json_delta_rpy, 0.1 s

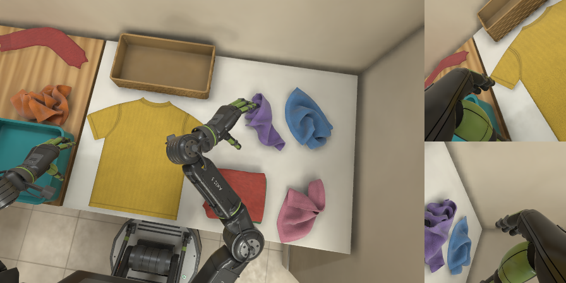R 625 -321 239, 4 -71 -70, 99 -6 11, 96, tips 15 -12 123, 21 106 124, 4 106 125, -13 107 122, -28 104 102. L 446 222 136, 0 0 -100, -100 0 0, 96, tips 15 12 123, 21 -106 124, 4 -106 125, -13 -107 122, -28 -104 102. Base. Camera 443 -265 897, 19 3 -98, 16 -99 0

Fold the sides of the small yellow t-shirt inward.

{"right": {"position": {"x": -0.1, "y": 5.8, "z": -14.4}, "rotation": {"roll": 3.7, "pitch": 4.8, "yaw": 5.1}}}
